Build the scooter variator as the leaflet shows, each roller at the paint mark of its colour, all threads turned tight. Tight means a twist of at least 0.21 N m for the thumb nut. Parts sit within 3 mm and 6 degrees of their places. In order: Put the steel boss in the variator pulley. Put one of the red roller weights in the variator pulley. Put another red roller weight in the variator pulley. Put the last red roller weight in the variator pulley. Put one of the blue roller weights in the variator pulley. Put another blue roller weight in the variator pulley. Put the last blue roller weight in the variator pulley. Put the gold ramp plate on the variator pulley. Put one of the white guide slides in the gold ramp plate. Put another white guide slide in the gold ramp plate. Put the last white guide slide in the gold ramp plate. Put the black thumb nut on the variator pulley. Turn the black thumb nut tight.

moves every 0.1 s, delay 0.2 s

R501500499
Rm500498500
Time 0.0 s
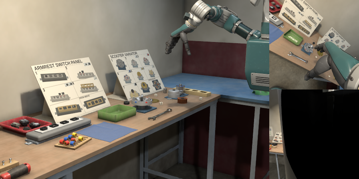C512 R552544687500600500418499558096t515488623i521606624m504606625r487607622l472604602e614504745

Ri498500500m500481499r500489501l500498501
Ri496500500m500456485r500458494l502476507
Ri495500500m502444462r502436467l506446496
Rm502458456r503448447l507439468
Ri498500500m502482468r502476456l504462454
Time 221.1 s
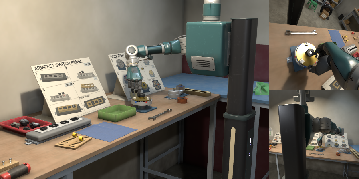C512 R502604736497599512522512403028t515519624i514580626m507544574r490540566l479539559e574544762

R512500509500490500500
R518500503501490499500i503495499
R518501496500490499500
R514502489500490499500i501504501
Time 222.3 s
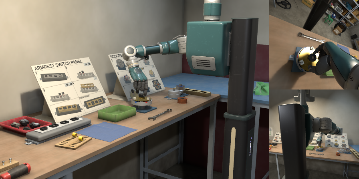C512 R504604730493599510558512420028t515519624i516581626m507544574r490540566l479539559e568543760

R488499508500492500500i500495499
R492499511500491501500i501494500
R497499513500491500500i502492500
R503500514500491500500i502492500
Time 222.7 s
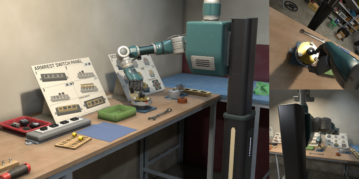C512 R499604733492599509568512427028t515519624i514580625m507544574r490540566l479539559e562543756

R510500513501490499500
R516500507500490500500i502498500
R517500499500490500500i501502500
R515501491500490500500i500505500
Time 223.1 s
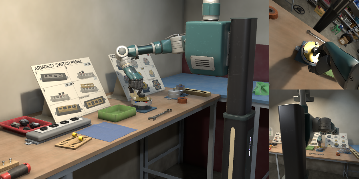C512 R501604738490599508576512437022t515519624i516569625m507544574r490540566l479539559e563542757

R512501486501491500500i500507501e502499502
R507500482500491500500i499509501e499498500
R503500479500491500500i498511501
R496500477499491500500i498511501
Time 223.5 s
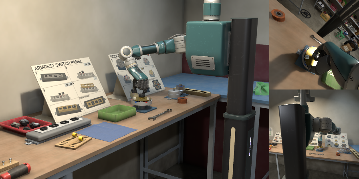C512 R507604736489599507584513448022t515519624i518568624m507544574r490540566l479539559e566542759

R489500479499491500500i496507501
R485500486500491500500
R484500493500491500500i498499500e481493490
R485500500500492500500i499497500e482487491
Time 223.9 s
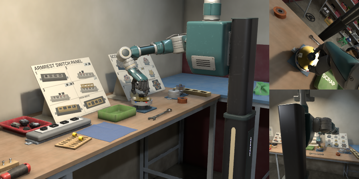C512 R503604728489599505591512460029t515519624i514581626m507544574r490540566l479539559e560542755

R486499505500492500500i500495500e483489491
R490499509500491500500i501493500
R494500513500491500500i502490499
R500500515501491500500i502492499
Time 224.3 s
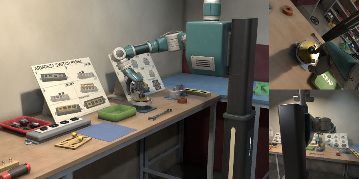C512 R497604728488599503595512471029t515519624i513581626m507544574r490540566l479539559e553538752

R508500516501490500500i502495499
R514500510501490500500
R517500503500490500500i501503501
R517500496500490500500i500506501e509492507
